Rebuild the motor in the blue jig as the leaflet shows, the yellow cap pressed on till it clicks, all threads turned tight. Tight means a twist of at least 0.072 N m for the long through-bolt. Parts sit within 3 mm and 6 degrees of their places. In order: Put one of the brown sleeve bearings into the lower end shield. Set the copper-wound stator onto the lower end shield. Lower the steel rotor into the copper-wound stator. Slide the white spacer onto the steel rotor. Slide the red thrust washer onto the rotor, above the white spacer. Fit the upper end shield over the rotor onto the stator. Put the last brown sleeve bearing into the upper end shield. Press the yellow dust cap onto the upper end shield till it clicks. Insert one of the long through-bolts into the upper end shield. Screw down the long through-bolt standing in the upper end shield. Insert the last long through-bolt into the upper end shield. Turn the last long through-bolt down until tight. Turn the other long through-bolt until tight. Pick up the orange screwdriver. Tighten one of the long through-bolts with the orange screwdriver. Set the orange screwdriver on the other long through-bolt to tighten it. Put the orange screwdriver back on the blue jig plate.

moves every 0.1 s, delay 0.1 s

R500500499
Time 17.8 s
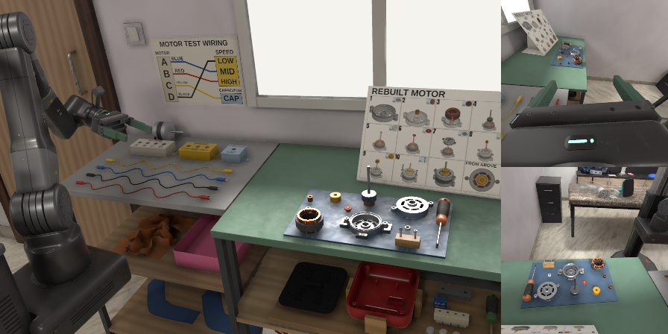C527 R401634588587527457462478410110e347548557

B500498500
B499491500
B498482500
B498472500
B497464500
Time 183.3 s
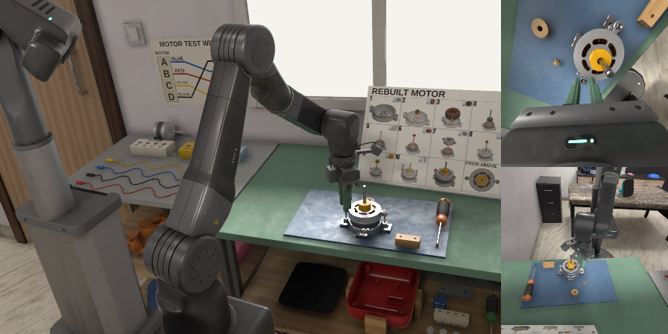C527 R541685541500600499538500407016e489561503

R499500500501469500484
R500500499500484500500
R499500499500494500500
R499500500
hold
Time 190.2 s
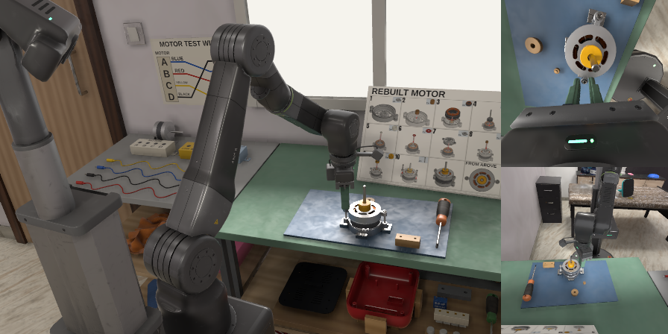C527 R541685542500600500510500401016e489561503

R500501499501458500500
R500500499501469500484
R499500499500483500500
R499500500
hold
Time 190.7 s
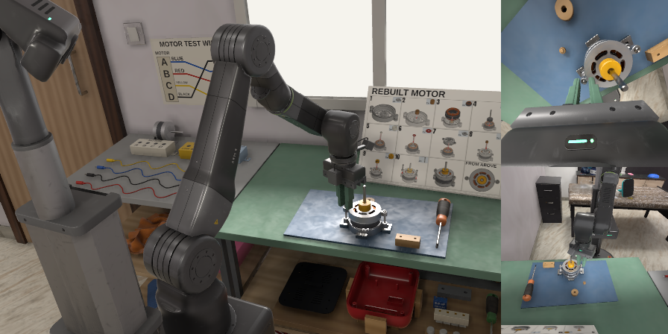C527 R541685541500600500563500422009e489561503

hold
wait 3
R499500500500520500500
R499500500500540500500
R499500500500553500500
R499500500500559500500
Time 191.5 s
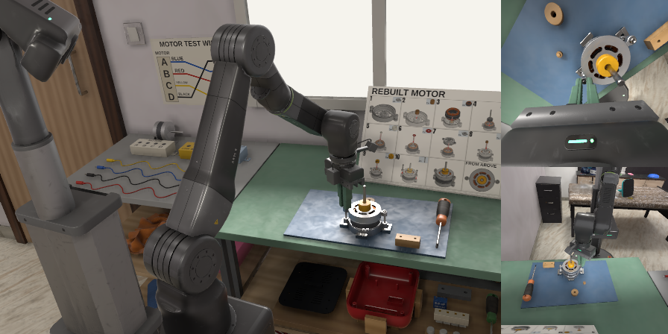C527 R541685541500600500531500405008e489561503

R499500500500561500500
R499500500500561500500
R499500500500561500500
R499500500500562500500
R499500499500562500500
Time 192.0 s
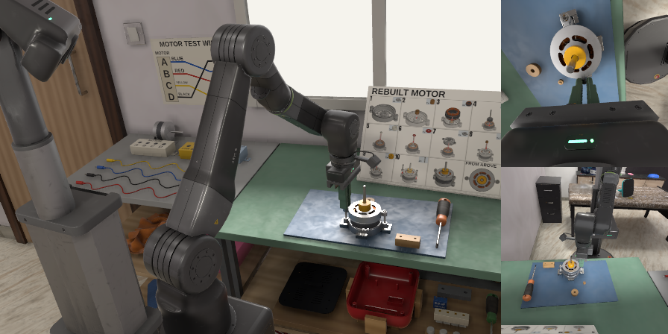C527 R541685542500600500428499430008e489561503

R499500499500561500500
R499500499500561500500
R499500499500561500500
R499500499500561500500
R499500499500561500500
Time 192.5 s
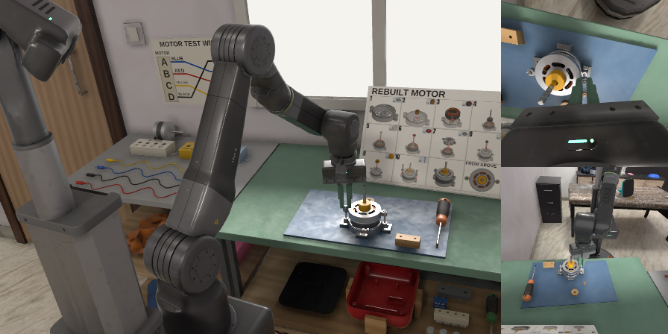C527 R542685542500600500406500535008e489561503

R499500499500561500500
R498500499500561500500
R498500499500561500500
R498500500500561500500
R498500500500561500500
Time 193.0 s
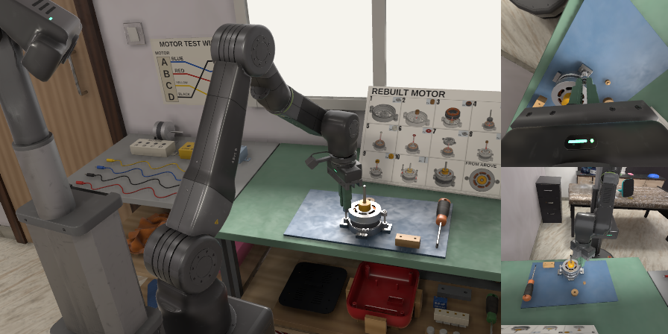C527 R542685542500600500490500600008e489561503

R498500500501561500500
R498500500501562500500
R498500500501562501500
R499500500501561501500
R499500500500560500500
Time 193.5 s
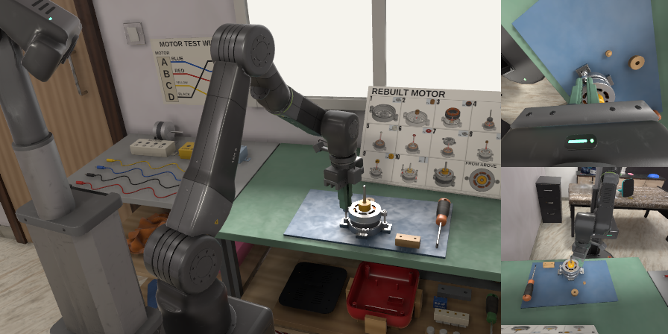C527 R542685541500600500586500552008e489561503

R499500500500558500500
R499500500501553500500
R499500500501542500500
R499500500500531500510
R499500500500517500508
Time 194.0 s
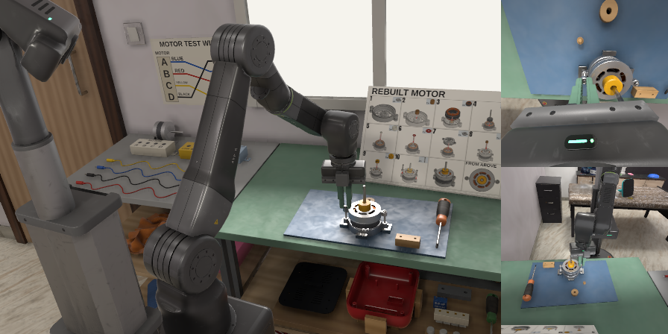C527 R542685541500600500593500463008e488561503

hold
R499499500
hold
hold
hold
hold
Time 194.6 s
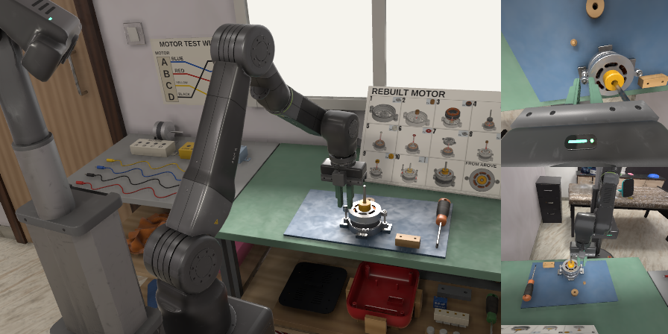C527 R541685542500600500589500455016e488561503

R499498500500481500500
R499497500500461500500
R499498500500448500500
R500499499500442500500
R500499499500439500500
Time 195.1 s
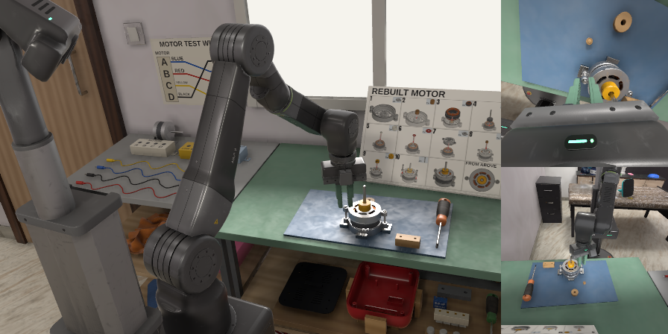C527 R541684542500600500598500522016e488561503

R499499499500439500500
R499499500500439500500
R499499500500439500500
R499500499500439500500
R499500499500439500500
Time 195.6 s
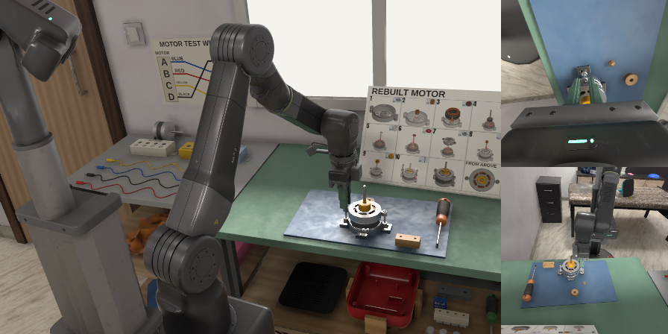C527 R541684542500600500533500594016e488560503

R500499499500439500500
R500499500500438500500
R499499500500438500500
R499500499500439500500
R499499499500439500500
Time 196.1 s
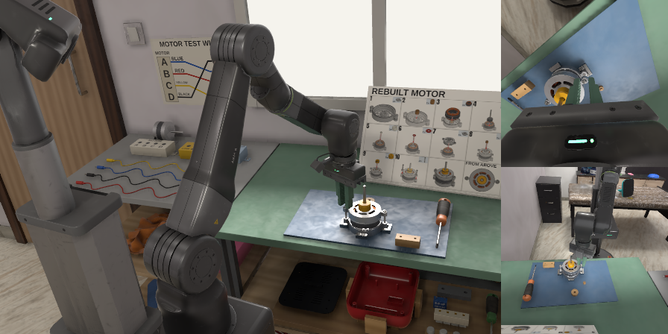C527 R541684542500600500422500562016e488561502

R499499499500439500500
R499499500500439499500
R500499500500439499500
R499499499500439500500
R499500499500439500500
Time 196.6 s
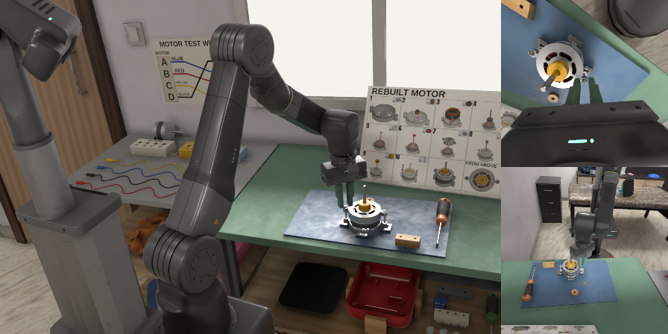C527 R541684542500600500410500457016e488561502

R499500500500439500500
R499499500500439500500
R500499499500439500500
R500500499500439500500
R499501500500442500500
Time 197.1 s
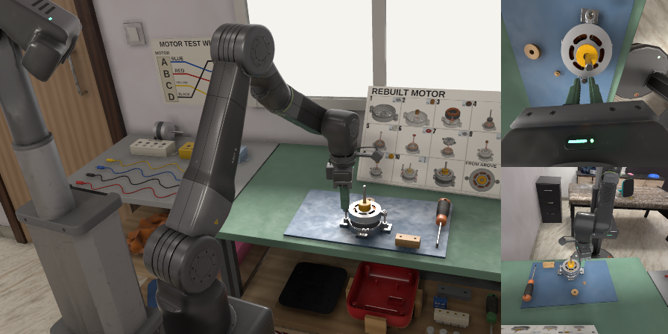C527 R542684541500600499499499400016e489561503

R499502500501447500500
R499501499501458500500
R500500499500470500484
R500500500500483500500
hold
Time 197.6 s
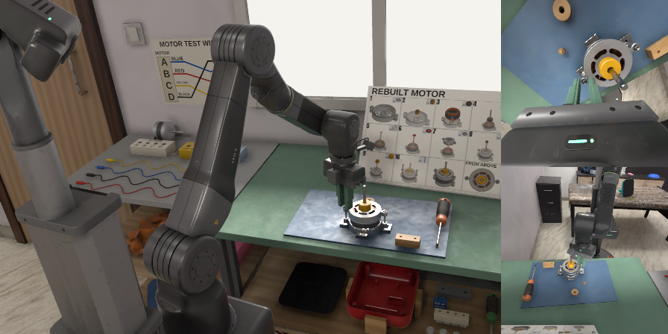C527 R542685542500600499562500422008e489561503

hold
hold
hold
R499500500500520499500
R499500500500540499500
R499500500500553500500
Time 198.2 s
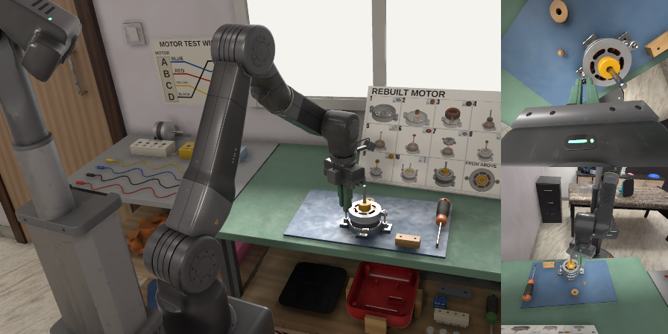C527 R542685542500600499540499408008e489561503

R499500500501559500500
R499500500501562500500
R499500500500562500500
R499500500500562500500
R499500500501562500500
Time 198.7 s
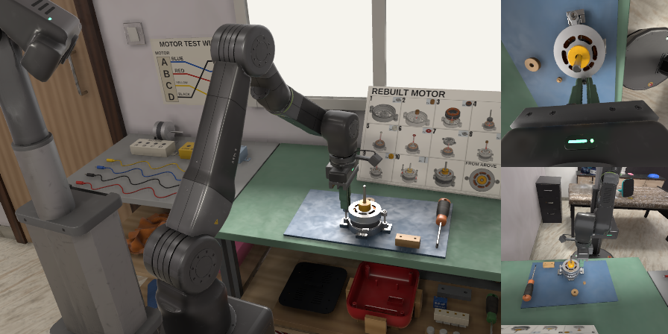C527 R542685541500600499437500422008e489561503

R499500500501562500500
R499500500500562501500
R499500500500562501500
R499500500501562500500
R499500500501562500500
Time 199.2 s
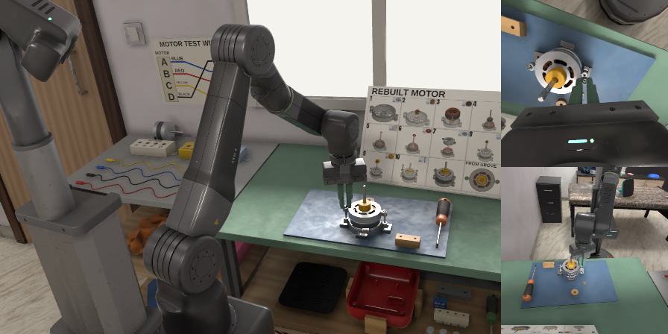C527 R542685542500600500403500524008e489561503

R499500500500561500500
R499500500500561500500
R499500500501561500500
R499500500501561501500
R499500500501561501500
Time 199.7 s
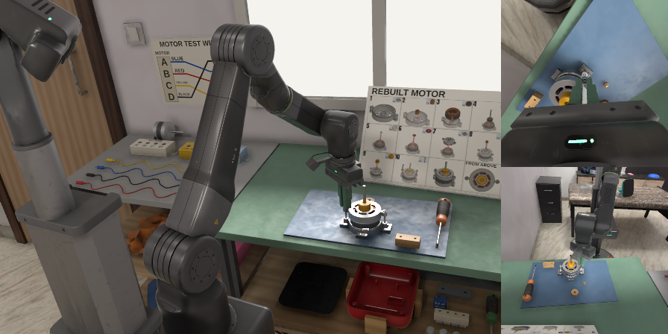C527 R542685542500600500479500598008e489561503

R499500500501562500500
R499500500500562500500
R499500500500561500500
R499500500501561500500
R499500500501561500500
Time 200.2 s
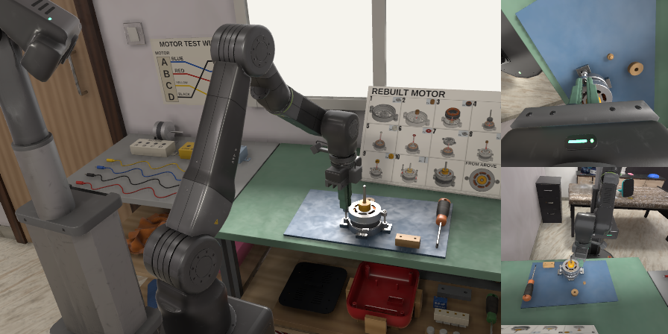C527 R542685542500600500579500561008e489561503

R499500500501561500500
R499500500500558500500
R499500500500553500500
R499500500501542500500
R499500500501531500510
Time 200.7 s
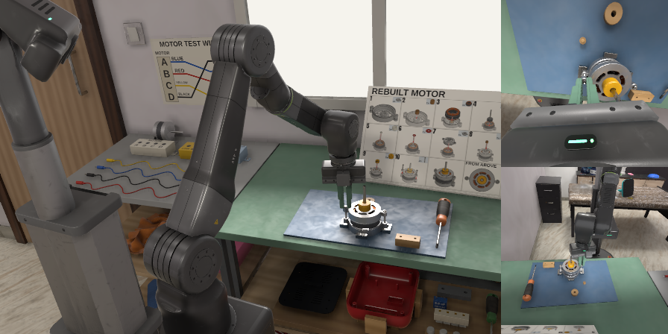C527 R542685542500600500595499468008e488561503

R499500500500517500508
hold
R499499500
hold
hold
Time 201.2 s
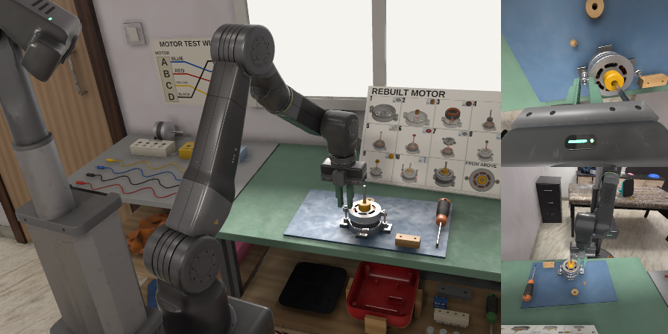C527 R541685542500600499589499454016e488561503

hold
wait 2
R499498499500481500500
R499497499500460500500
R499498499500447500500
R499499499500442500500
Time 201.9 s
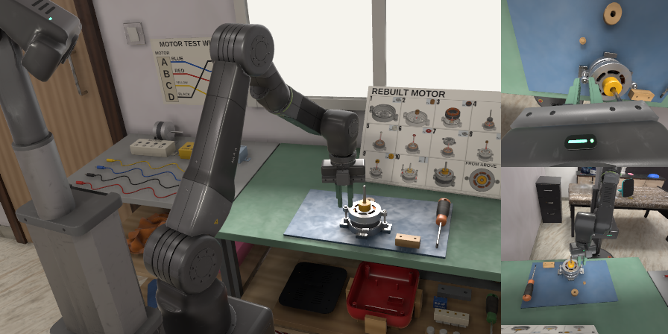C527 R541684542500600500600500501016e488561503

R499499500500440500500
R500499500500439500500
R500499500500439500500
R499500499500439500500
R499500499500439500500
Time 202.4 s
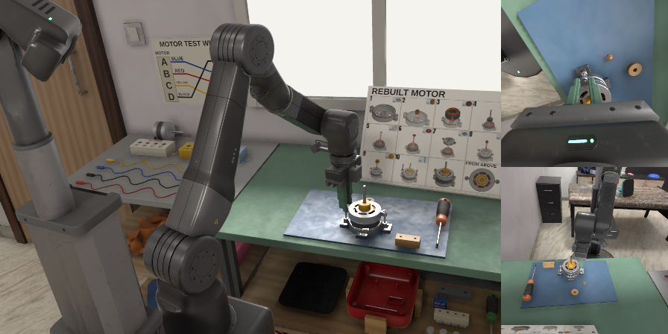C527 R542684542500600500543500590016e488560502

R499499499500439500500
R499499500500439500500
R499499500500439500500
R499500499500439500500
R500499499500439500500
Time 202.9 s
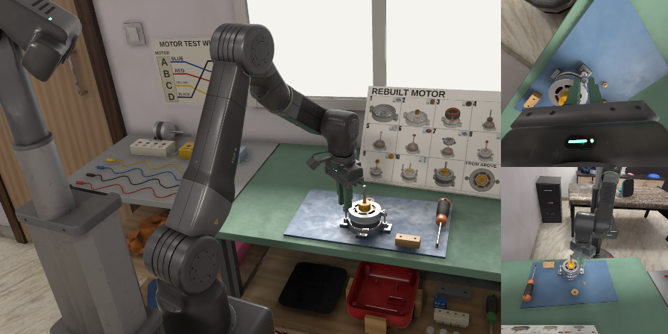C527 R541684542500600500447500585016e488560502

R500499499500439500500
R499499500500439499500
R499500500500439499500
R499499499500438500500
R499499499500438500500
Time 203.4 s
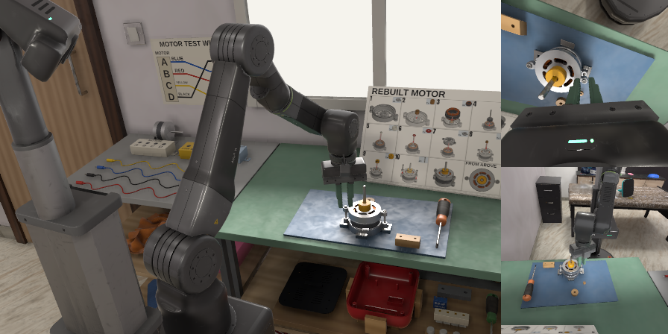C527 R541684542500600500402500478016e488561503

R500499499500439500500
R499499500500439499500
R499500500500439499500
R499500500500439500500
R500500499500440500500
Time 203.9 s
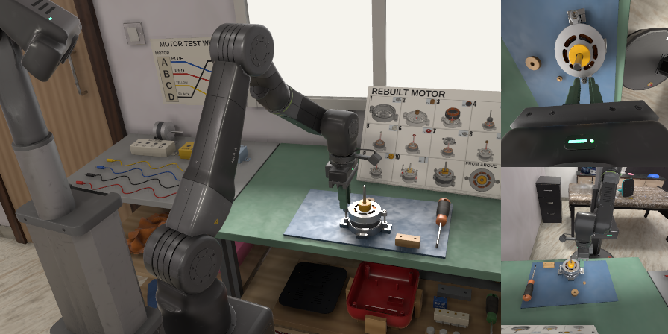C527 R541684542500600500478500403016e488561503

R500501499500443500500
R499501499500447500500
R499501500500457500500
R499500500501469500484
R499500499500483500500
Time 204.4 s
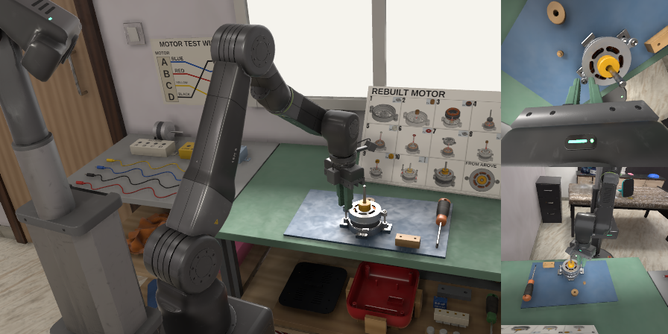C527 R541685542500600500559500419016e489561503

hold
hold
hold
hold
hold
R499500500
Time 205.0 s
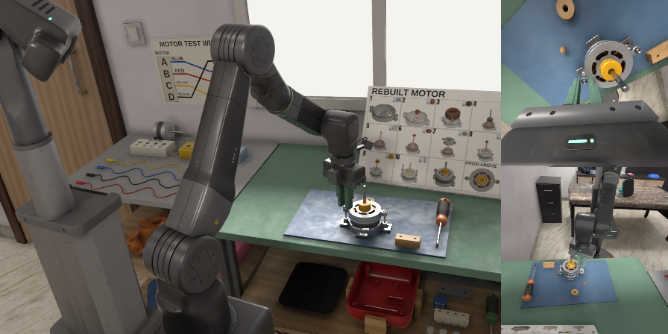C527 R541685541500600499563500422008e489561503

hold
hold
R499500500501519500500
R499500500501540500500
R499500500500553500500
R499500500500558500500
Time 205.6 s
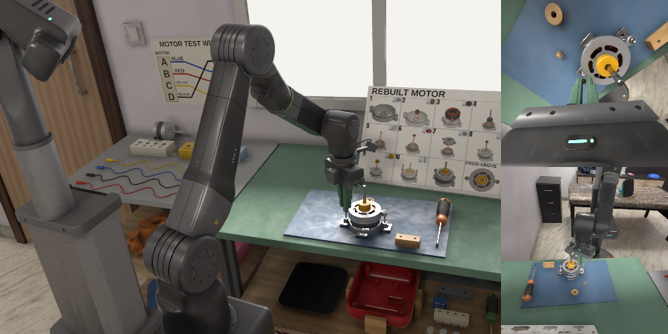C527 R541685541500600500530500405008e489561503

R499500500500561500500
R499500500500561500500
R499500500500561500500
R499500500501561500500
R499500500501561500500
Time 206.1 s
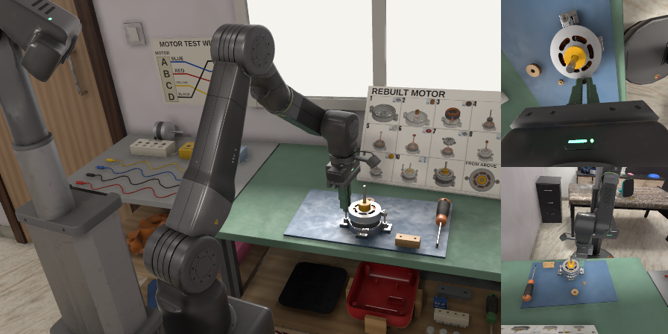C527 R542685542500600500428500431008e488561503

R499500499500561500500
R499500499500561501500
R499500499501562501500
R499500499500562500500
R499500499500561500500
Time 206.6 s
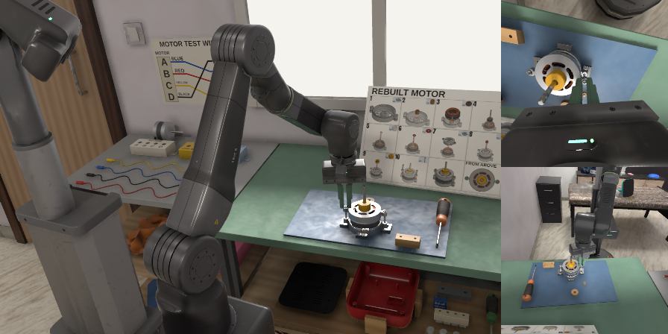C527 R542685542500600500406500535008e489561503

R499500499500561500500
R499500500501562500500
R499500500500562500500
R499500500500561501500
R499500500501561500500
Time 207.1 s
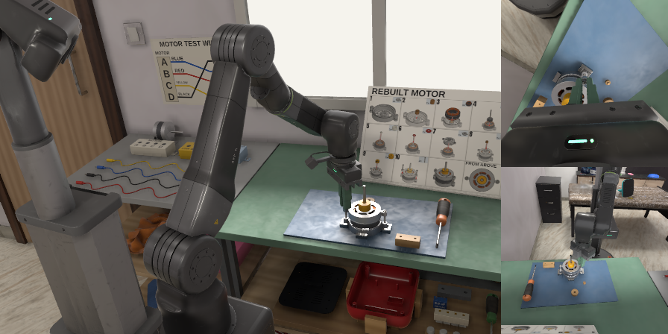C527 R542685542500600499491501600008e489561503

R499500500501561500500
R499500500501562500500
R499500500500562500500
R499500500500561500500
R499500499500561500500
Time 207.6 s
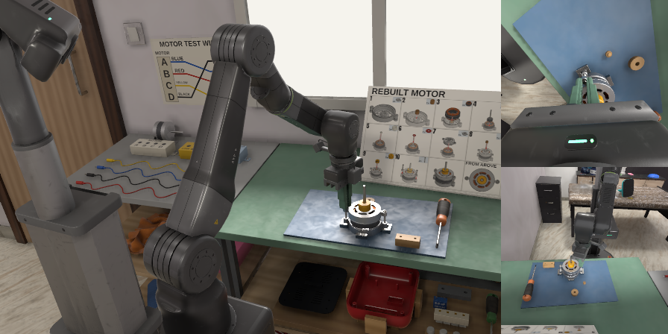C527 R541685542500600500586500552008e489561503

R499500499500558500500
R499500499500553500500
R499500499500542500500
R499500499500531500500
R498500498500517500500
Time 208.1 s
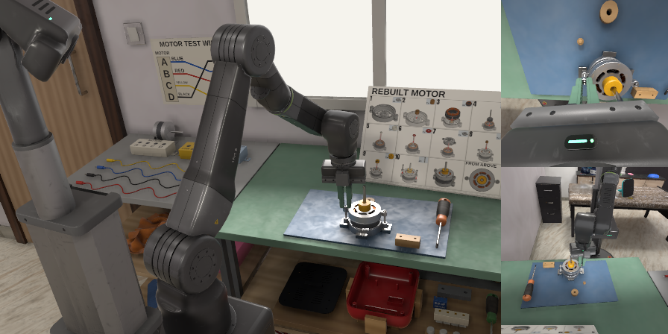C527 R542685542500600500593500464008e489561503

R498500498500506500500
hold
hold
R498500498500500501510
R498499498500500501509
R498499498499499500500
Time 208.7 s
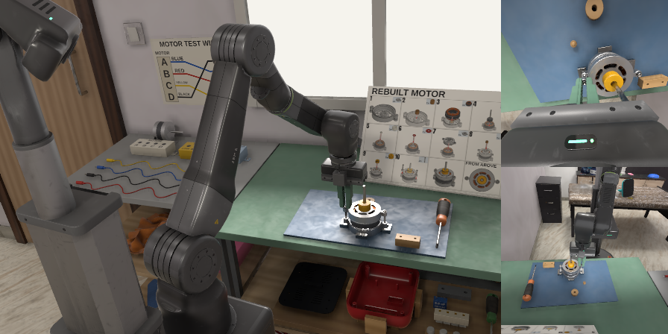C527 R542685542500600501589500454007e489561503

hold
hold
hold
hold
hold
R500488499
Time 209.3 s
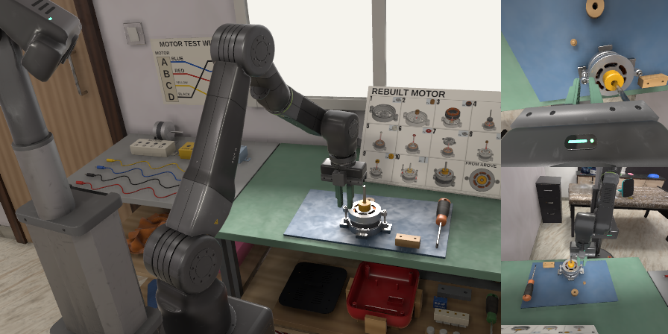C527 R541685542500600500589500455016e488561503

R500477498500499500500
R501475496501492500500
R502480495500483500500
R504485493500469500500
R505489492500458500500
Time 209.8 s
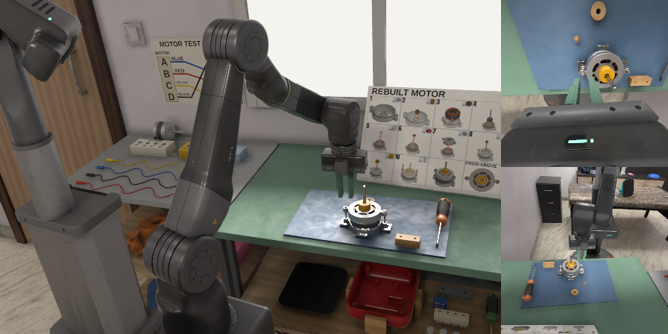C527 R543675540500600500598500479016e485557497

R504493491500451500500
R504496492500448500500
R504499492500447500500
R504500491500447500500
R504500491500447500500
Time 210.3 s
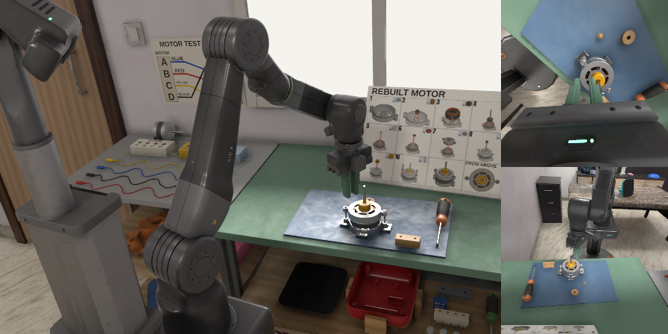C527 R545673535500600500575500566016e486556495

R504500492500447500500
R504501493500447499500
R504502493500447499500
R505502493500447500500
R505502494500446500500
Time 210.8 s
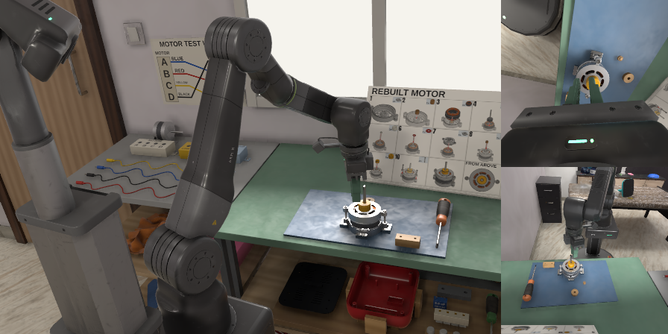C527 R548674532500600500488500599016e488556494

R506502495500446500500
R506502495500447500500
R507502495500447500500
R507501496500447499500
R507501498500447499500
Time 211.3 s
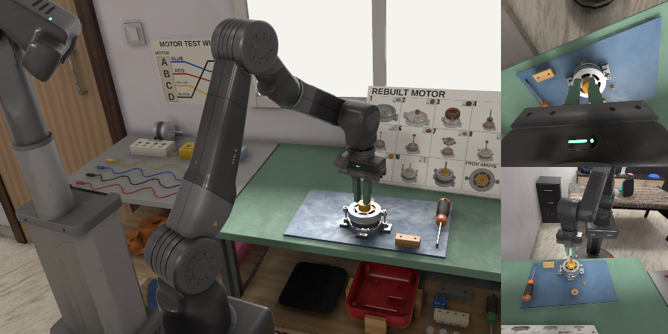C527 R552675529500600500411500545016e491557494

R507501499500447500500
R508502499500447500500
R508501499500447499500
R507501500500447499500
R507501501500447500500
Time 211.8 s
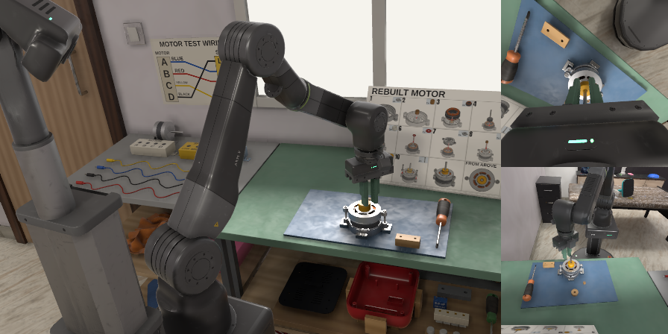C527 R556676529500600500413500451016e493559494

R507502501500447500500
R508502502500447499500
R507502502500447499500
R508502502500447500500
R509502502500449500500
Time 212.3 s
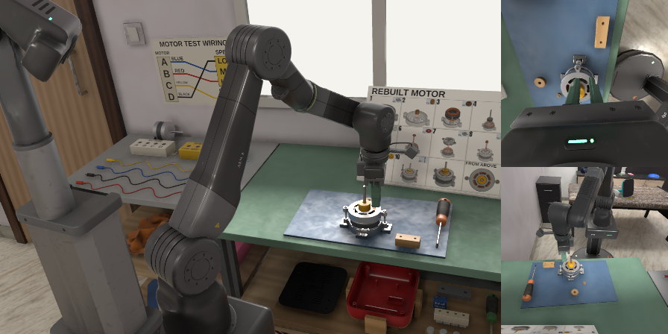C527 R560678530500600500481500402016e496561496

R510504503500453500500
R509507503500463500500
R508509502500475500500
R505509501501487500500
R501507500
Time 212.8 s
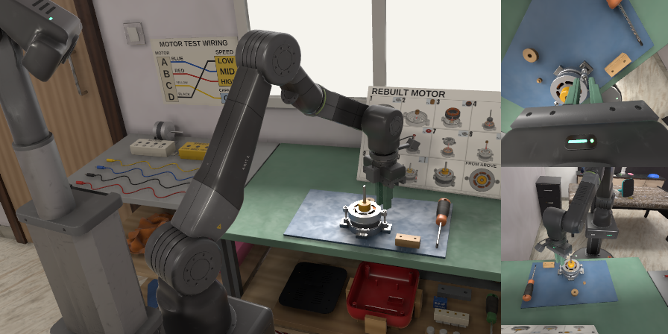C527 R566682531499600500548500412016e501565498

R499503499
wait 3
R499499500
hold
hold
R499501500
R498503500
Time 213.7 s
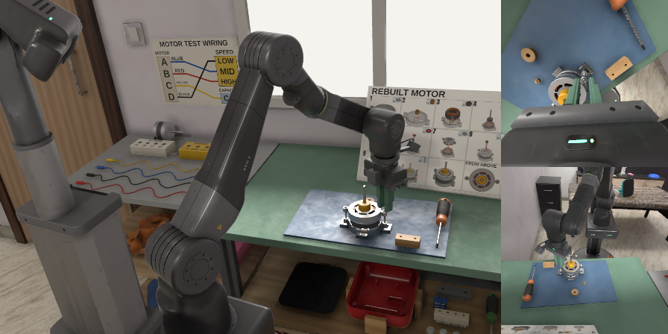C527 R566683531500600500548500412016e502566499

R498504500
R498504499
R499502499
hold
R499500500499500499484
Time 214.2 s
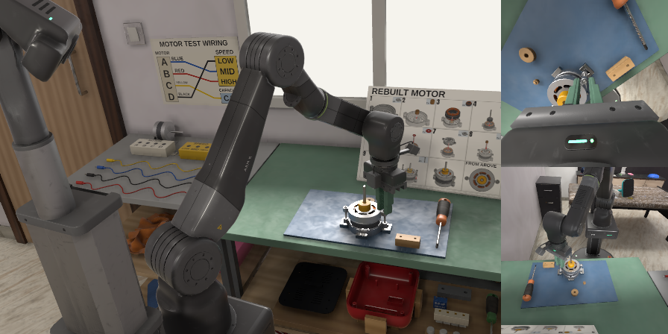C527 R565685531499600500548501412017e502567499

hold
R499500499500500500500
hold
hold
R499500500
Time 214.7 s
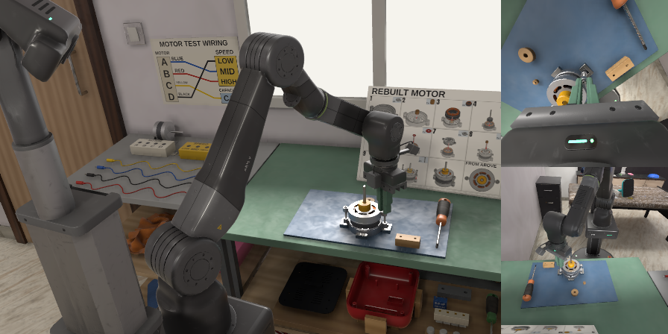C527 R565685531500600500548500412008e502567499

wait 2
R499500500500520500500
R499500500500540500500
R499500500500552500500
R499500500500558500500
R499500500500561500500
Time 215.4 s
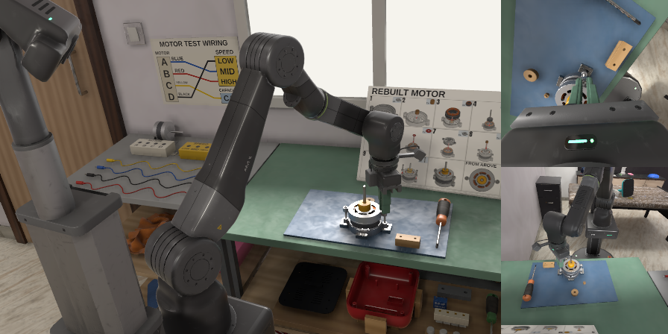C527 R565685531500600500492500400008e502567499

R499500500500562500500
R499500500500562500500
R499500500500562500500
R499500500500562500500
R499500500500562500500
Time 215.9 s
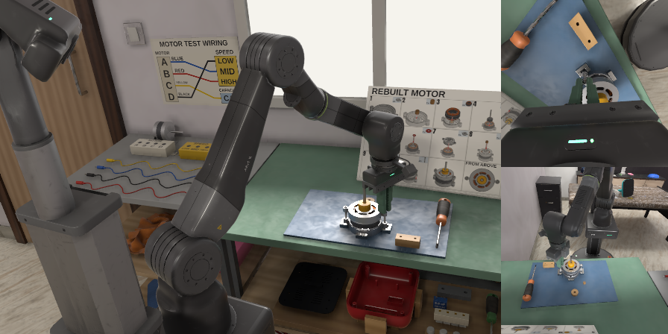C527 R565685531500600500407500464008e502567499

R499500499500562500500
R499500499500562500500
R498500499500562500500
R498500500500562500500
R499500500500562500500
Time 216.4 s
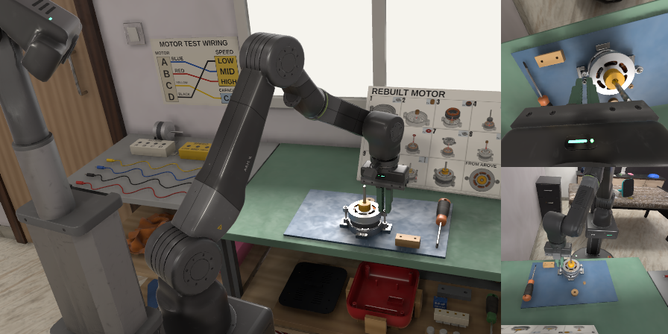C527 R565685531500600500427500569008e502566499

R499500500500561500500
R499500500500561500500
R499500500500562500500
R499500500501562500500
R499500500501561500500
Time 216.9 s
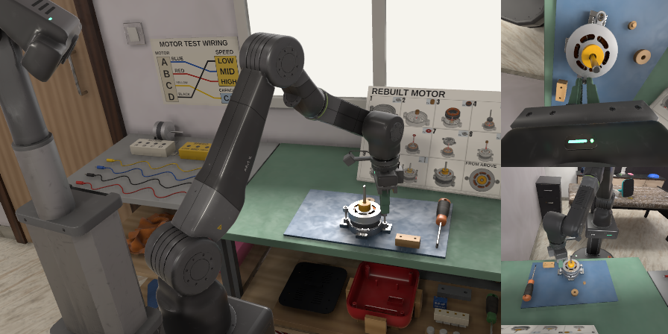C527 R565685531500600500531500595008e502567499

R499500500500561500500
R498500500500562500500
R499500500500562499500
R499500500500561500500
R499500499500557500500
